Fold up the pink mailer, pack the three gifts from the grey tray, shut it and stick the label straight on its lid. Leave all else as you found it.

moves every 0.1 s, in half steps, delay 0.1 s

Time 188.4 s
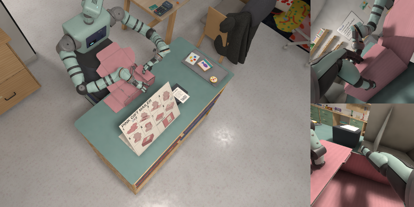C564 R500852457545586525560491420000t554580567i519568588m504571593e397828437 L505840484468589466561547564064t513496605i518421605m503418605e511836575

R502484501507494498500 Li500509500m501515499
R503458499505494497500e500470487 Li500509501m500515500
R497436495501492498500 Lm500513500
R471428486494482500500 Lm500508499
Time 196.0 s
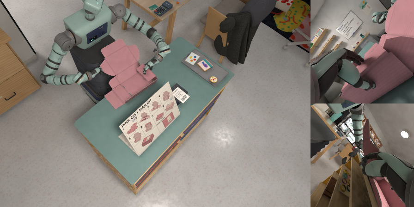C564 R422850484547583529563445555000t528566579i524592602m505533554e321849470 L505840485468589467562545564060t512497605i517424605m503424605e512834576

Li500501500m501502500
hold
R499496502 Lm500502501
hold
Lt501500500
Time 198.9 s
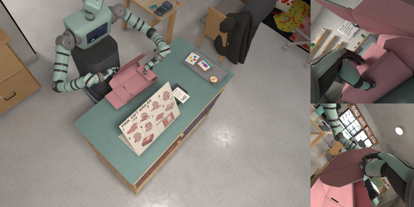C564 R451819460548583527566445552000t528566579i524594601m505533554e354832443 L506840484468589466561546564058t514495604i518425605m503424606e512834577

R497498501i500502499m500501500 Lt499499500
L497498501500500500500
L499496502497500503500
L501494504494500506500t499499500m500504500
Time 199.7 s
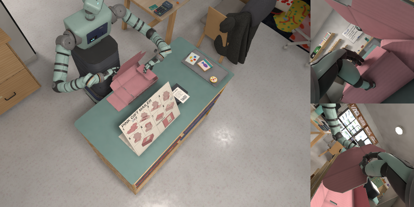C564 R451819460548583527566445552000t528566579i524598599m505534554e354832443 L506838485461583460557556560058t513496605i518425605m504426606e511837578

Ri500496502 L503490505487500513500t500499500m499501499
L501492504491500508500t500499500
Ri499496502m499499499 L499496502m500499500
Ri499495502 Lm500499500
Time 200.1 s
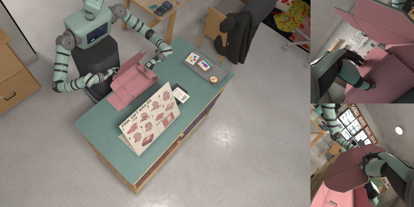C564 R451819460548583527566445552000t528566579i525595601m505534554e354832443 L507836485454575452552567554057t512496605i518425605m503428605e509840578

Ri499495502 L497496501m500498500
hold
Lt501499500
Lm501499501
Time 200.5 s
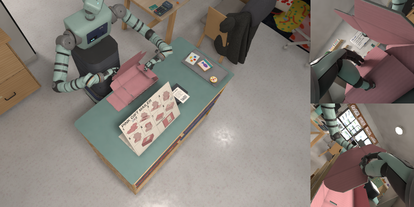C564 R451819460548583527566445552000t528566579i525591602m504533553e354832443 L507836485454574452552567554058t512496605i518425605m503426605e509840578

R494502506 Lm501499501
R484510518497504501500i499499500 Lt501500500m501499501
R472518527497506503500m501501500
R465522530499506504500i499500500 Lt500501500
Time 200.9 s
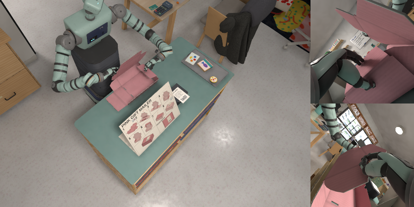C564 R450820461548584526567446551000t528566579i525590603m504533553e352832444 L507836485454574452552567554058t513496605i518425605m504425606e509840578

R467526535499508504500
R478534546496514507500i498500500 Lm499500500
R494540557495520509500i498500500e483516513
R512546565494526511500e507522511 Lm499501499
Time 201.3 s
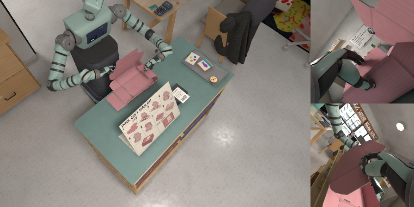C564 R443826469547586520572449547000t528566579i525591602m505534553e343834447 L506836485454574452552567554060t513497605i518425605m504424606e509840578

R532548570494528511500i498501500m499499501e538530506 Lm500502499
R547546566494524511500e567538508 Lm501500499
R560554554496520511500m499500502e583548515 Lt505492501i499504500m501503500
R500498487502496501500i496502499m500502504e488496498 L505506497t511488502i499505500
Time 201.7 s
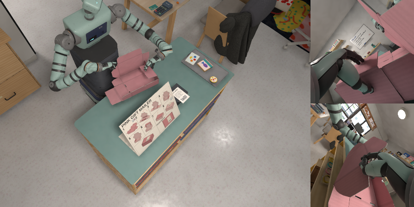C564 R447833483546589508582455535000t528566579i527590603m505532550e349839448 L506834486455575451552567553067t502502603i518425605m503420605e509839578

R504500489500498500500m500503506 L506508494
Ri494502500m500503507 Lm500506500
R505504497i494501500m500503505 L496500499t510490502m500504500
R501508503501502504500i493500500m500502504
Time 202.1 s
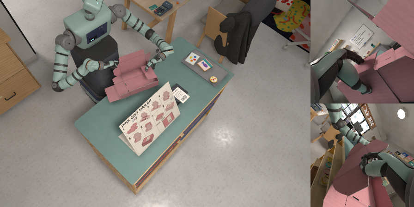C564 R449833483547588508581454535000t528566579i527593601m505533552e350839448 L508835486454575452552566553063t502500603i518427605m504422605e509839578

Lt507490501i500503500
R506506502i493499501m500502504 L497498501500498500500
Ri492499501 L511494506500496500500t507490502
Ri492498501m499502505 L525490513502492501500
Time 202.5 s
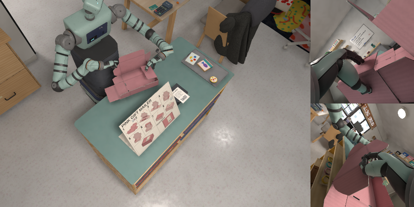C564 R448833484546588508582454535000t528566579i526594601m505533552e350839448 L508835486455575451552566553062t501500603i518428605m504422605e509839578

Ri493498501m499502504 L536490518504490501500t509492501i500504500m500503500
Ri496496501 L542490520503488499500t507494500i500504500m500504500
Ri496497501m500501502 L546490522503486497500t504505500i500496500m500500501
R501504498i498496501m500501502 L549490525505484497500i500494500
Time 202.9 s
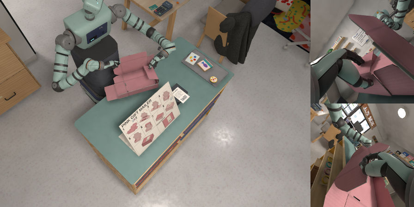C564 R449833484546589508582454534000t528566579i521595601m504535556e351839448 L515833489458576449549565558049t511489604i518430605m504426605e511837582

R498500493501496503500i499496501 L541494522507484498500i500494500
R498500493i500495502 L520496511i500496500
R499502496m500500499
Ri501498501m500499498 Li500499500
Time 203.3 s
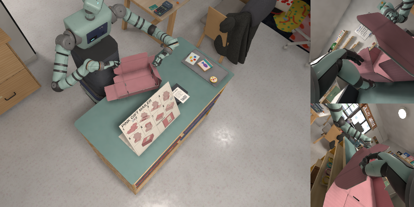C564 R449832483545589509582455536000t528566579i520592602m504536558e350838447 L524832493464578449543563565059t512496605i518423605m504425606e513835586

R497498501500500500500i500498501m501499497
Li500502500
R497496501i500499500
Ri501499500m500499498 Li500502500
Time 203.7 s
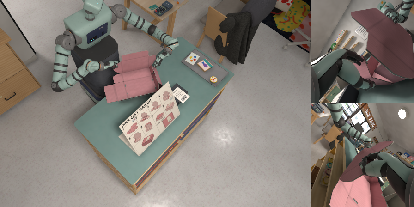C564 R449832483545589509581454536000t528566579i522591603m505535556e350838447 L524832493464578449544563565059t512496605i518423605m504425606e513835586

hold
Ri501500500m500498498
Rm500499499
hold
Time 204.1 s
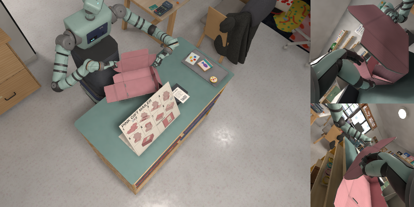C564 R448832483545589509582455536000t528566579i523591602m505534554e350838447 L524832493464578449544563565059t512496605i518424605m504425606e513835586

Li500501500
hold
Ri501501499
R494494498500498500500 L504496508501498498500
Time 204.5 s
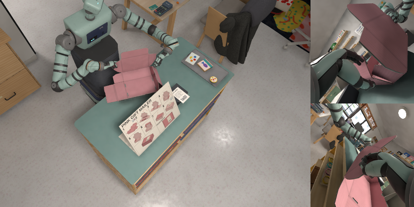C564 R448832483545589509582455536000t528566579i524591602m505534553e350838447 L524832493464578449544563565059t512496605i518425605m504425606e513835586

R487488489500496500500 L511494523503496497500
R480482483500494500500 L516494535505494497500
R477478482502492501500 L520494540506492496500
R475476479502490501500 L524492542508492496500
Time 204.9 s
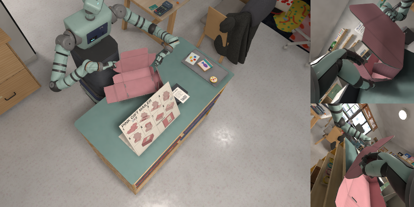C564 R446831481545589511581455538000t528566579i525592601m505534553e346835446 L526831497467580449543561567058t512496605i518425605m504425606e514834590

R475474475500488500500 L524492542508492496500
R472470470500484500500 L526492542508492494500
R467466466500482500500 L529492546508494494500
R465464461501482503500e485478495 L535490547508496496500
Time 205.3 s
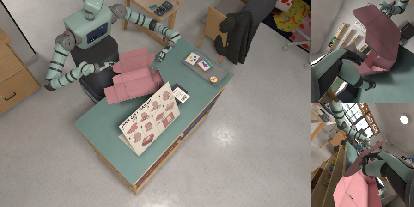C564 R441825475543589515577455545000t528566579i525592601m505534553e341829445 L532830507473584452540555573058t512496605i518425605m504425606e515831598

R463462454501482504500e490476492 L542490550508500496500
R460462444500482506500e491468491 L545490549508502494500
R460464436499486508500e492462491 L539490542506504496500
R463470427499492510500 L526492530505504497500
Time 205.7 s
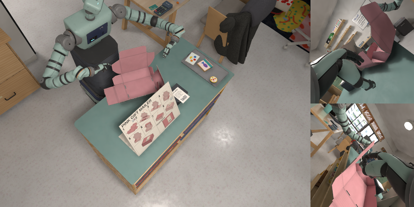C564 R432817465539590521571456555000t528566579i525592601m505534553e337822443 L541829517477587457541549577058t512496605i518425605m504425606e517826603

R468480413498500512500 L511494516
R472488406496506511500
R475492403496508513500
R479492411496508513500
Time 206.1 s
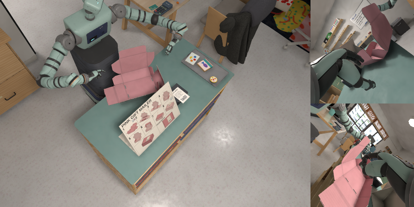C564 R426813446532592521573462557000t528566579i525592601m505534553e335814442 L545828522477588459543547577058t512496605i518425605m504425606e518823604

R482492427497508509500
R487494451497506508500 L497498501
R492496478
hold
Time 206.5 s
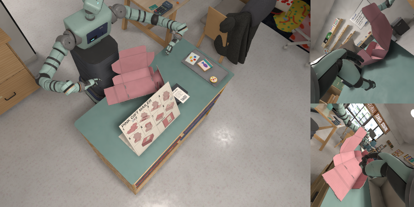C564 R422811430526595519578468554000t528566579i525592601m505534553e337808440 L545828521477588459543547577058t512496605i518425605m504425606e518823604

hold
hold
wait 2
L497496503
hold
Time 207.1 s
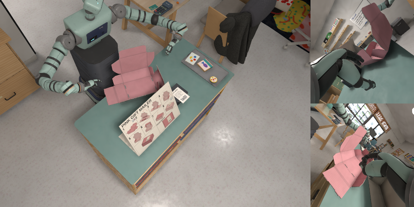C564 R422811429525595518578469554000t528566579i525592601m505534553e337808440 L545829521477588459543547577058t512496605i518425605m504425606e518823604

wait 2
Rt500499502i499500501m500500501
Rt499488512i498499501m500498508
Rt495465525i495496503m499507532
Rt490446525i494494503m499531547
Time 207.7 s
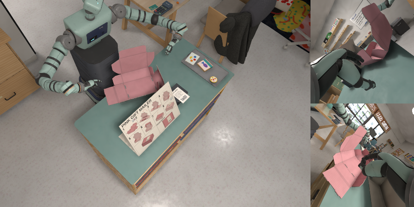C564 R422811429525595518578469554000t527560587i523592602m505532559e337808440 L545828521477588459543547577058t512496605i518425605m504425606e518823604

Rt489443513i495498501m497550540
Rt489457501m496548519
Rt493474496m501524504
Rt496486496m501514499
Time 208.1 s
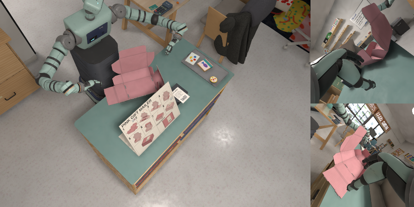C564 R422811429525595518578469554073t515499606i518589604m502581606e337808440 L545828521477588459543547577058t512496605i518425605m504425606e518823604

Rt499493498
Rm501505500
hold
hold
R515500499506514502500t500505501i500491501m500494500
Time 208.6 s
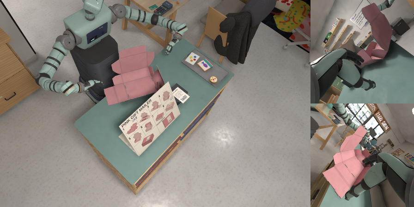C564 R422811429525595518578469554080t513489603i518589604m504590605e337808440 L545828521477588459543547577058t512496605i518425605m504425606e518823604

R534504494513528504500t500511502i500485502m500489500
R547506491522542505500t500512501i500485501m500489500
R559508488528552505500t500513500i500488500m500488500
R564508485530556506500t500510500i500490500m500488500
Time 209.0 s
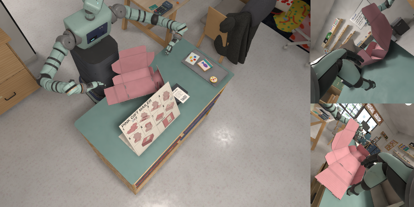C564 R428813428526594522588468535066t513499605i517576606m504580605e339809439 L545828521477588459543547577058t512496605i518425605m504425606e518823604

R564506485529558508500t499511500i500496500m500489500
R563506487529558508500t500505500i500496500m500495500
R563508487528558505500t500503500m500496500
R565508488528558505500m500499500
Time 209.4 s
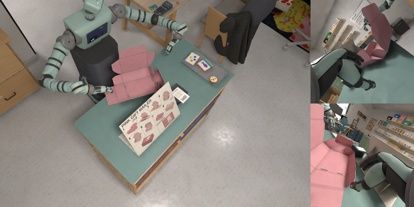C564 R443815425531590531595471488044t513511605i517567606m504568605e343808438 L545828521477588459543547577058t512496605i518425605m504425606e518823604

R565508488530558506500t500510499i500492499m500495499
R563508487529558508500t500501500i500499500m500499500
R563508487529558508500t500500499i500502500
R563506487527558507500t500497500e568498491
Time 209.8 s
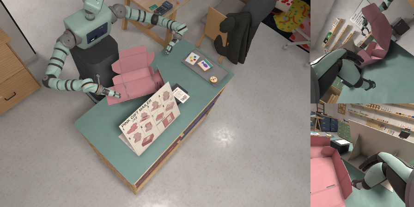C564 R458818422540585535582485444034t513516604i517561605m504564605e351805436 L545828521477588459543547577058t512496605i518425605m504425606e518823604

R565508490527558507500
R568514493529556508500
R568522498529552508500
R560534510523538508500
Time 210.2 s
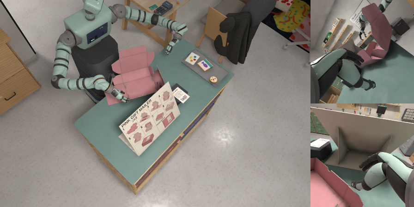C564 R473820420549580534551505414039t513513604i517565605m504565605e367803434 L545828521477588459543547577058t512496605i518425605m504425606e518823604

R552544520517522506500
R541544522513510504500
R527536520508504503500
R511518512
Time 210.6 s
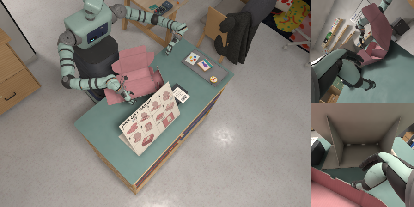C564 R485830423552577537534521408039t513513604i517565605m504565605e381806437 L545829522477588459543547577058t512496605i518425605m504425606e518823604

R501504504
R497498501
R497498501502500501500
hold
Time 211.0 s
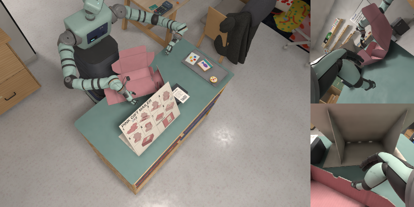C564 R487832424552577537533522408039t513513604i517565605m504565605e382807437 L545828522477588459543547577058t512496605i518425605m504425606e518823604

hold
hold
hold
R496494501
R494494500
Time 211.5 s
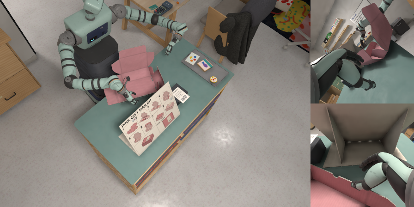C564 R487832424552577538533523408039t513513604i517565605m504565605e383807437 L545828522477588459543547577058t512496605i518425605m504425606e518823604

hold
hold
hold
R495514509t500506500i500495500m500495500
R492530516
